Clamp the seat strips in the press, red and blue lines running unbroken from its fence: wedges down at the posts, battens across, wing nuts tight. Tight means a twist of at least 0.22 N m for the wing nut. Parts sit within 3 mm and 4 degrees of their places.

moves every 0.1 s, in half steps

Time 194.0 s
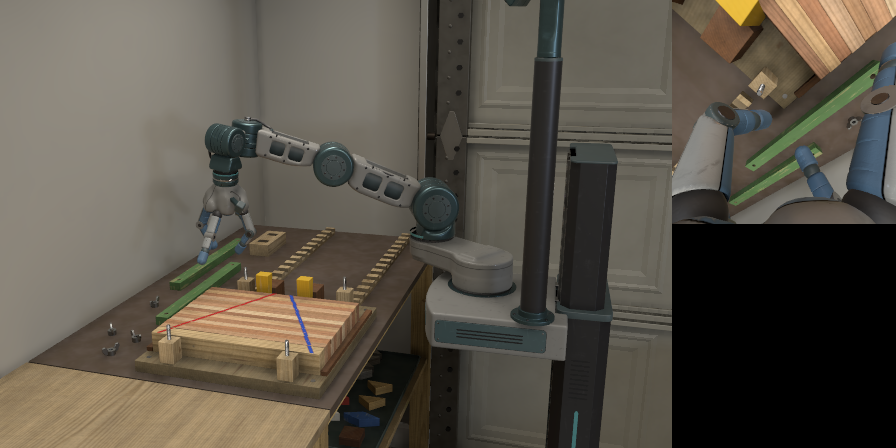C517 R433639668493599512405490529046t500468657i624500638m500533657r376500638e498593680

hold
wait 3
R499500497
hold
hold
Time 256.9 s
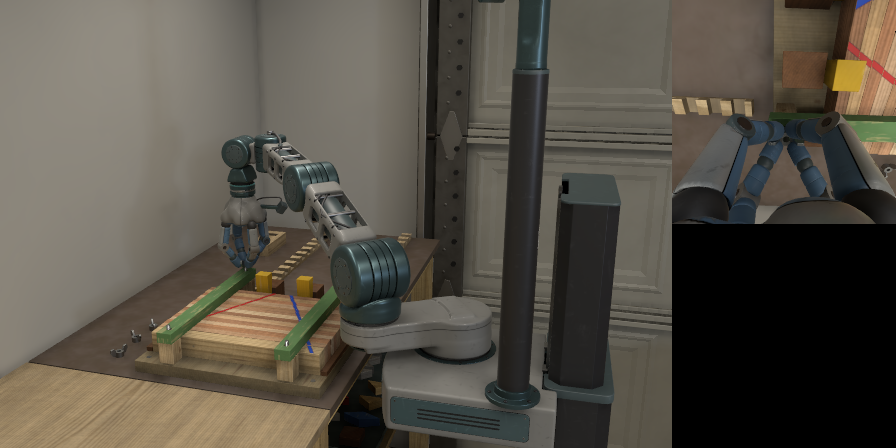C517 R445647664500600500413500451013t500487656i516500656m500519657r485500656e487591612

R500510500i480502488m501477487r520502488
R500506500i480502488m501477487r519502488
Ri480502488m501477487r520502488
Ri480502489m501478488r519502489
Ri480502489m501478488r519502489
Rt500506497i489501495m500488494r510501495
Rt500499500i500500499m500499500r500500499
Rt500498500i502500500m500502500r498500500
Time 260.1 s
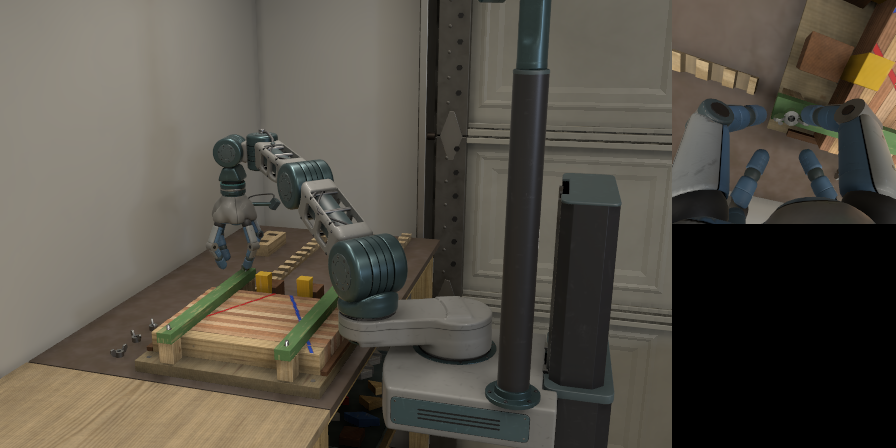C517 R438647666500600500431500428062t500460658i542500658m500540657r460500657e484591617

R449500511498488499500
R467502530500488500500
R488500542502488501500
R510500541502488501500i495500499
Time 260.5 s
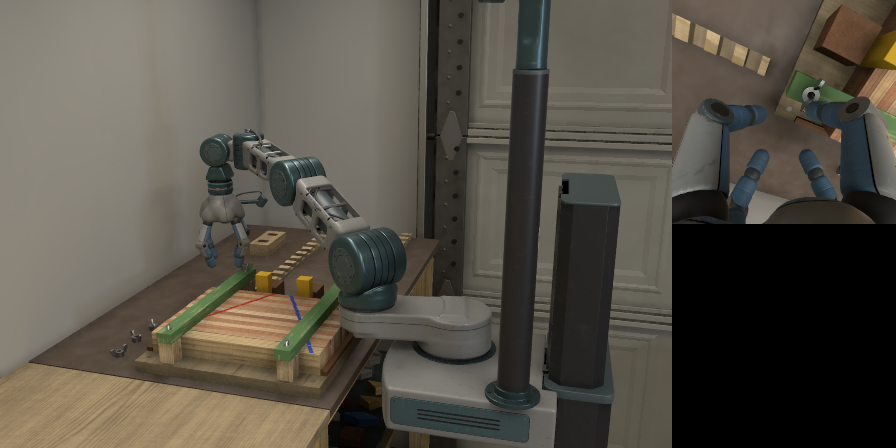C517 R431647671500600500438500422062t500460658i546500658m500540657r460500657e480590624

R534500536500488500500i494500499
R546500518499488502500i495500499
R547500491499488502500i498500500
R536502466500488500500
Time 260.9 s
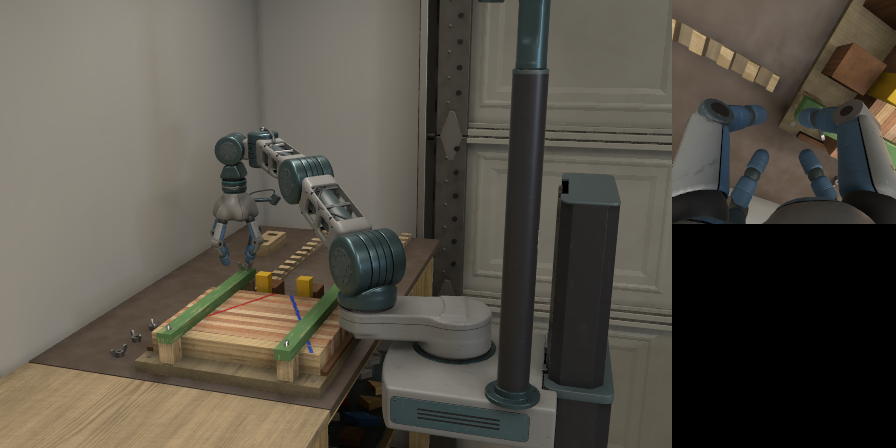C517 R440647673500600499444499417062t500460658i535500656m500540657r460500657e484590625

R516500453501488498500
R493502451500488500500i506500502
R468502458500488500500i507500502
R454500475500488500500i506500501
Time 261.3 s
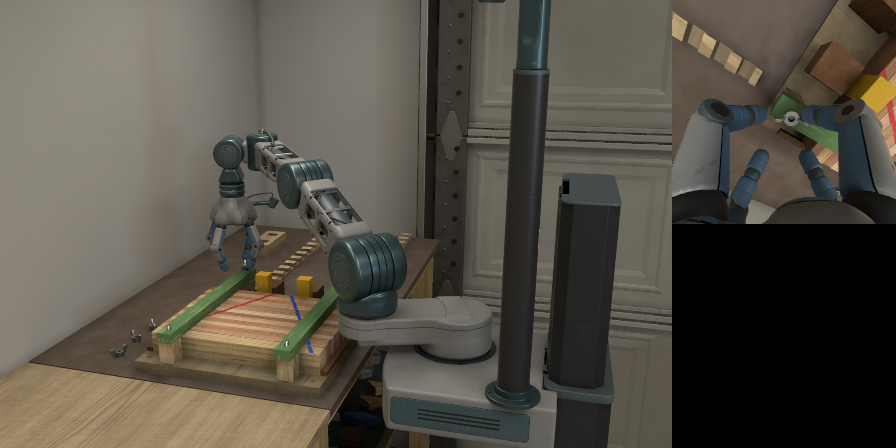C517 R437647664500600500452500412062t500460658i542500658m500540657r460500657e484591619

R446500497500488500500
R459502520500488500500
R477502537500488500500i497500500
R499500543500488500500i495500499
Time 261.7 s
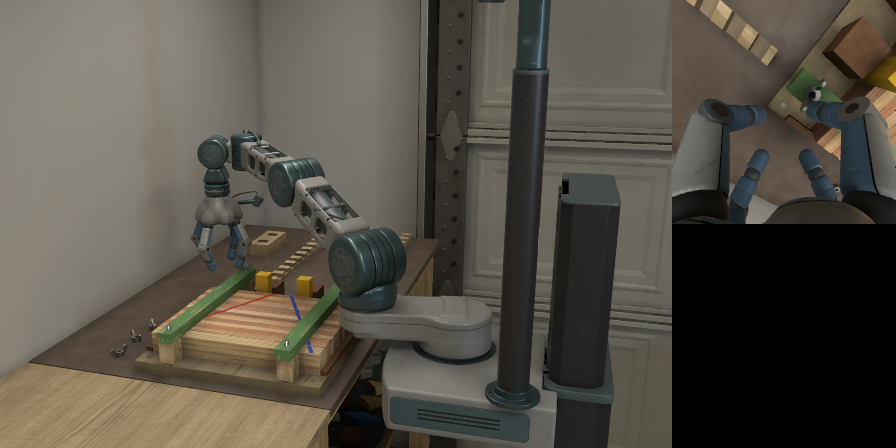C517 R430647668501600500460500408062t500460658i545500658m500540657r460500657e479591623

R525500542499488502500i493500499
R541500526501488503500
R549500503502488501500i497500500
R540500477500488500500i502500501
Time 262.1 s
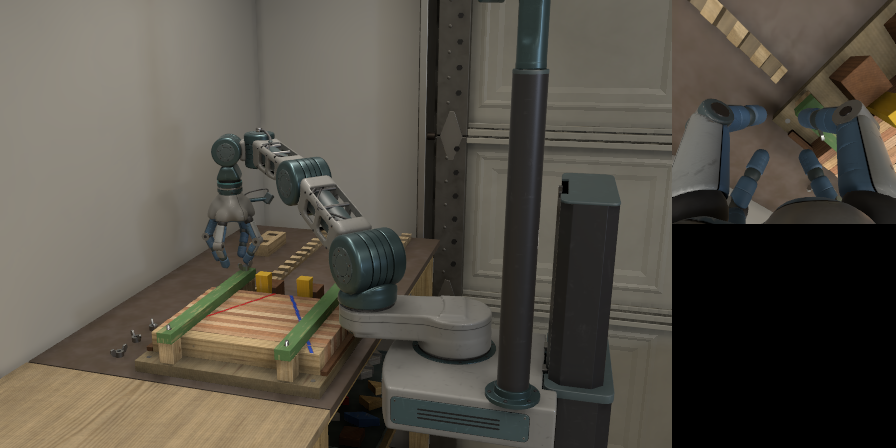C517 R438647671500600500468500405062t500460658i535500656m500540657r460500657e483591626

R529500459500488500500
R507502451500488500500i507500502
R481502450500488500500i508500501
R461502465498488499500i507500501
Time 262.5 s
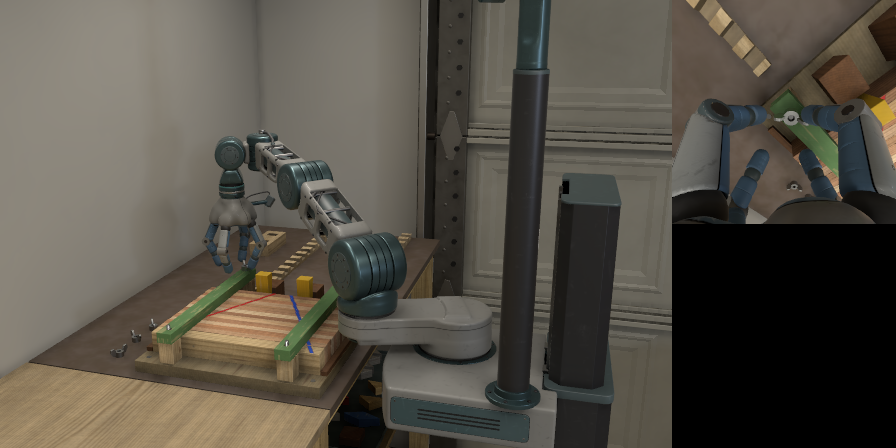C517 R438647662499600501476500403062t500460658i542500658m500540657r460500657e484591619

R450502485498488499500
R455500508500488500500
R466500528500488500500i497500499
R487500540500488500500i494500499
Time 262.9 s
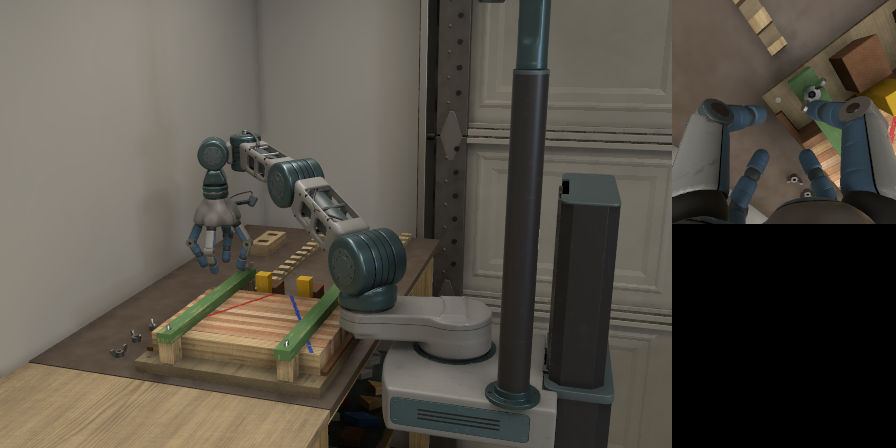C517 R429647663501600500485500401062t500460658i547500658m500540657r460500657e479591623

R513500548500488500500i492500499
R534500536501488503500i493500499
R547500516501488503500i496500499
R547500489502488501500
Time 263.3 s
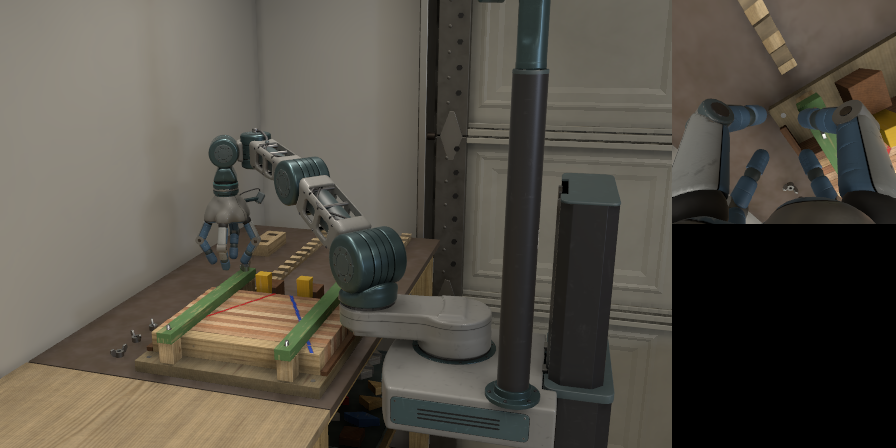C517 R436647669500600500493500400062t500460658i534500656m500540657r460500657e482591627

R539502469500488500500i504500501e517500461
R534502465498490499500t500506500i501500502m500496501r504500501e516500453
R538502477m500496500
R532500493m500495500
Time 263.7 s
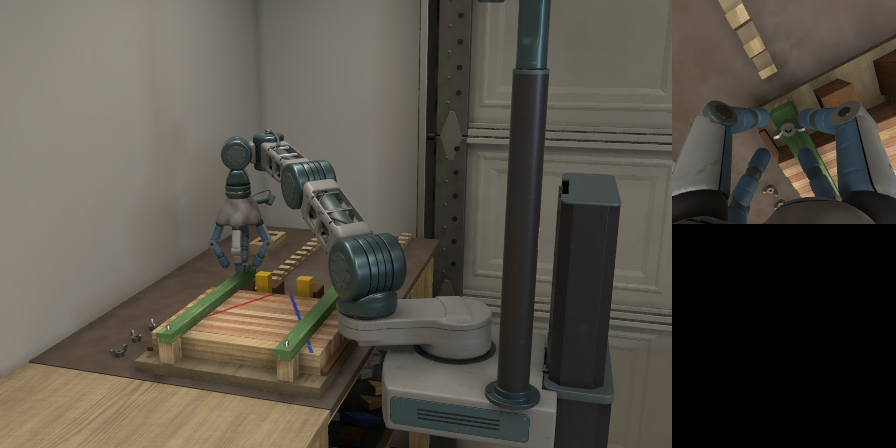C517 R443648664500600500499500400054t500465658i535500657m500537658r463500658e486591620

R517500500t500503499i497500500m500496499r503500499
R503500499t500501500i499500500m500498500r502500500
Ri501500500m500499500
Rt500512500i489500500m500489500r512500500
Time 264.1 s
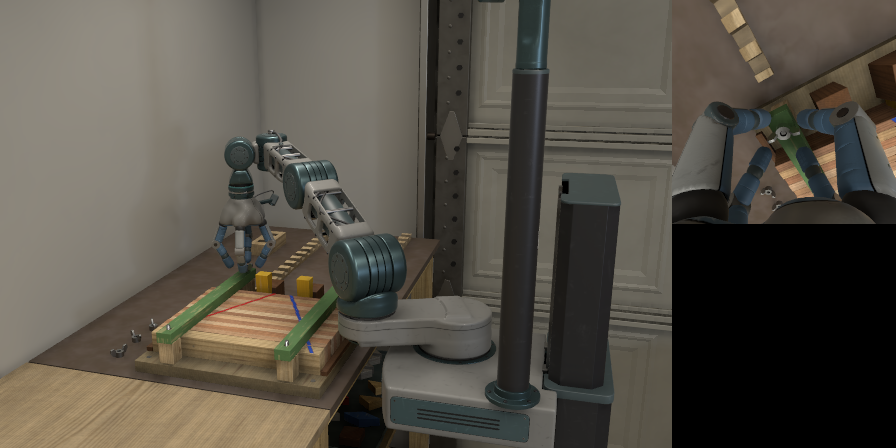C517 R444648664500600500499500400050t500466658i534500657m500535657r465500658e487591619

R502500501r512500500
Rt500513500i488500500m500488500r513500500
Rt500505500i493500500m500489500
Rt500505500i501500500m500495500r505500500
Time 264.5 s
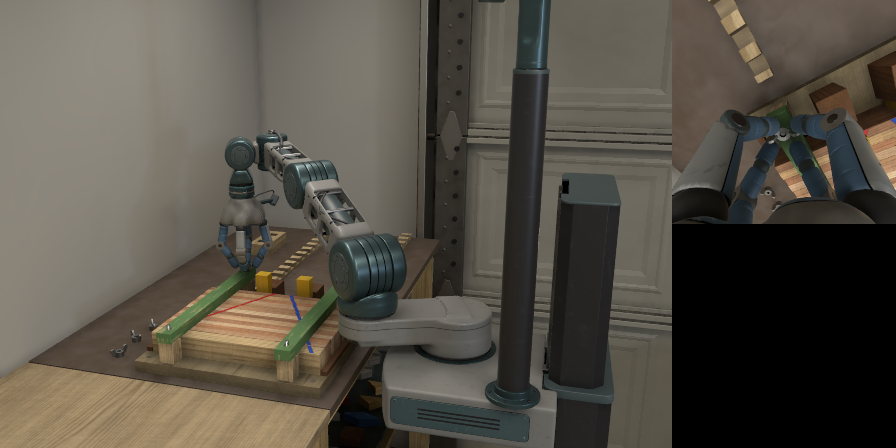C517 R445648664500600500499500400024t500480658i524500658m500522657r477500658e487591619

Rm500495500r505500500
Rt500504498i493500497m500497498r506500497
Rt500507496i484500493m500489494r513500493
Rt500511493i476500489m500483490r520500488
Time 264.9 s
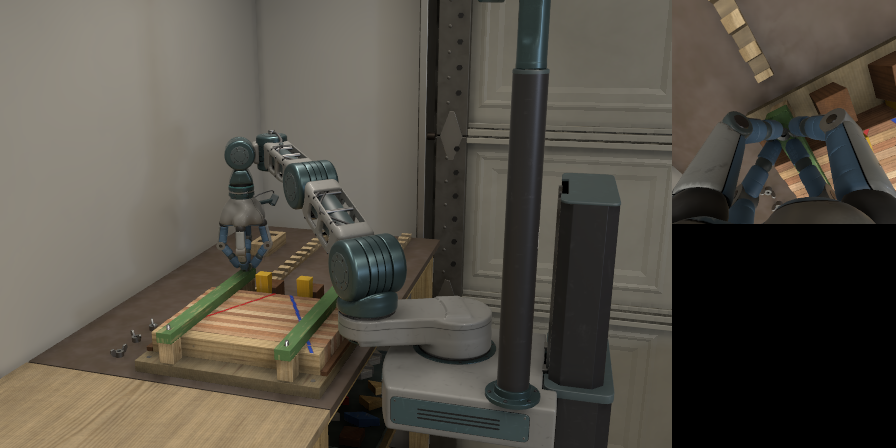C517 R445648664500600500499500400009t500486655i518500655m500514654r484500655e487591619

Rt500511494i478500489m500483490r519500489
hold
Rt500505498i490500495m500493496r509500495
Rt500501500i496500498m500498499r504500498
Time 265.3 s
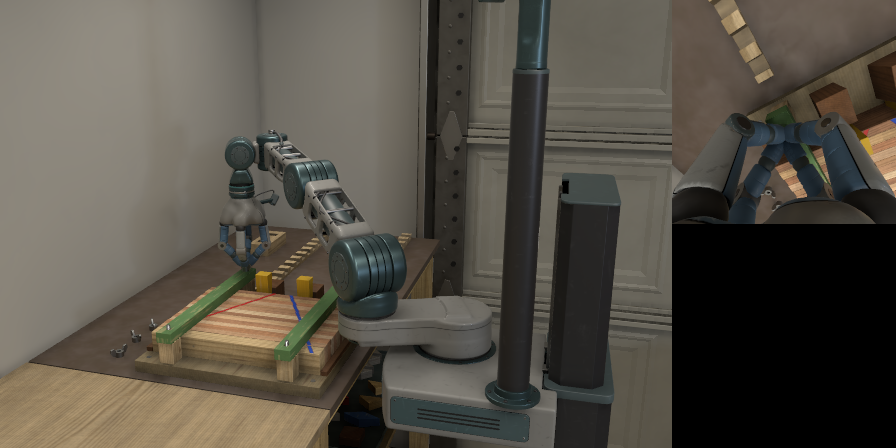C517 R445648664500600500499500400000t500491653i511500653m500510652r490500653e487591619

R498500499500520500500i495500498m500497499r505500498
R498502499500552500500t500502500i493500497m500495498r507500497
R498502499500576500500t500503499i491500496m500493497r509500496
R498502499500586500500t500504498i490500495m500492496r510500495
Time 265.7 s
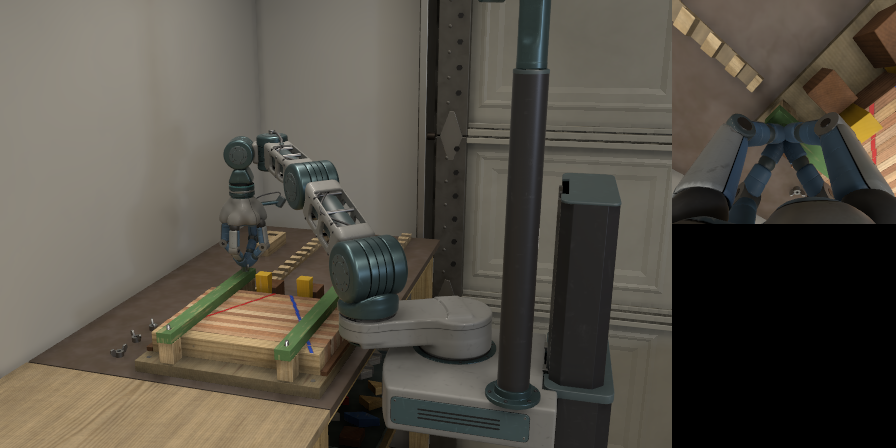C517 R445647664500600500460500408000t500490654i511500654m500510653r490500653e487591617

R498502499500588500500t500505497i488500494m500490495r512500494
R500502500501586498500t500504498i490500495m500492496r510500495
R500502500501586498500t500503499i492500496m500493497r508500496
R500502500500586500500t500502500i494500497m500495498r506500497
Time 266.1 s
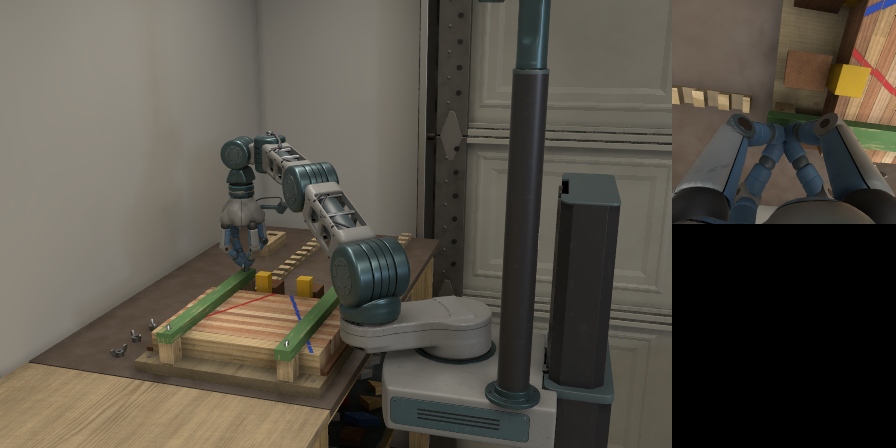C517 R444647664500600500414500449000t500491654i511500654m500510653r490500654e487591612

R500502500500586500500t500501500i496500498m500498499r504500498
R500502500500588500500t500498501i498500499m500499500r502500499
R500504500501588498500t500497501i499500500m500501501r501500500
R501504498501586498500t500496502i501500501m500503502r499500501
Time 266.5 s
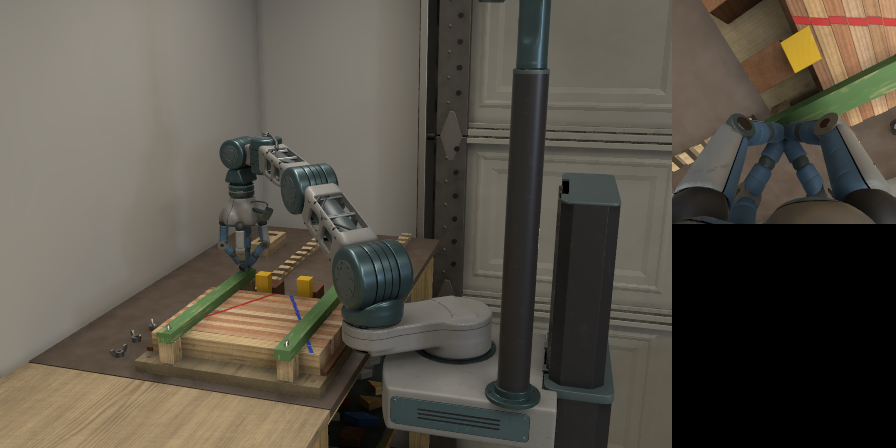C517 R444647664500600500400500510003t500489655i512500654m500510654r489500654e487591608

R501504498500586500500i502500501m500504502r498500501
R501504498498588499500t500497501i503500501m500504502r497500501
R501504498498588499500i503500502m500505502r497500502
R503504499498588499500t500496501i506500503m500506503r493500503
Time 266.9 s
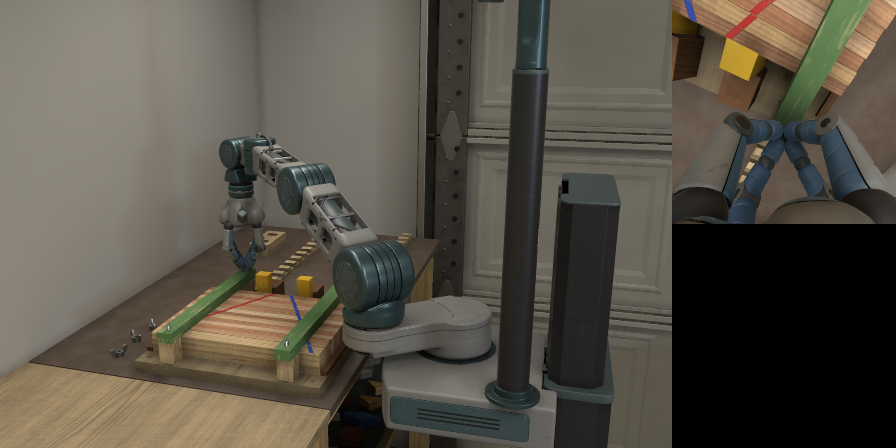C517 R444647664500600500425500566010t500485656i513500655m500514656r488500655e485590605

R503504499500584500500i506500504m500505503r492500504
R503504499498556499500t500498501i507500503r491500504
Ri506500504m500501501r490500505
Ri506500503
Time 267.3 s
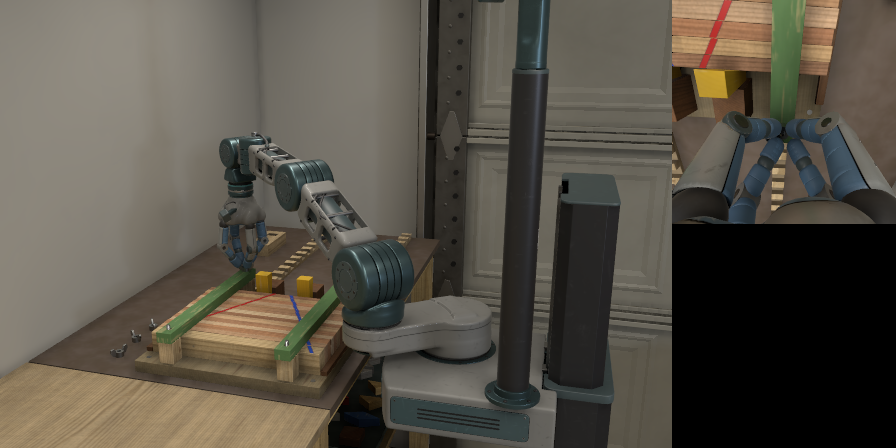C517 R444647664499600500449500586017t500483657i517500658m500518658r486500656e484588604

R500500500500500500500r490500505
Ri503500501m500499499r489500505
Ri501500500r489500504
Ri499500499r495500501
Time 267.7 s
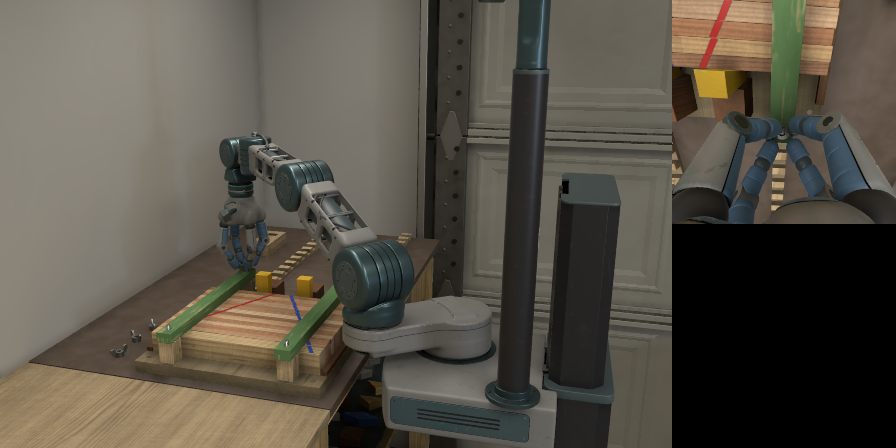C517 R444647664500600500449500586016t500483657i522500659m500517657r476500660e484588604

Ri497500498r503500498
Ri496500498r506500497
hold
Ri497500499r504500499
Rr503500499
Ri496500498r503500499
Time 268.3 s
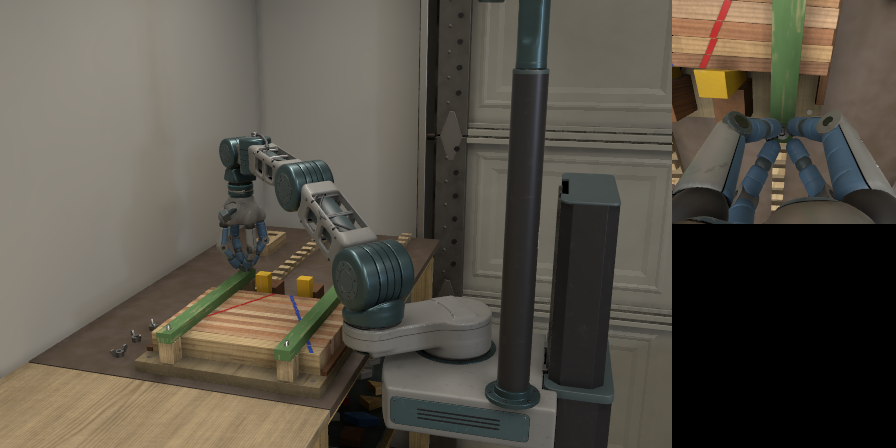C517 R444647664500600500449500586016t500483657i520500658m500517657r480500658e484588604

R500498500500508500500r503500499
R502498501500530500500r504500499
R502500501500548500500i495500498
R500500500500558500500e485538497
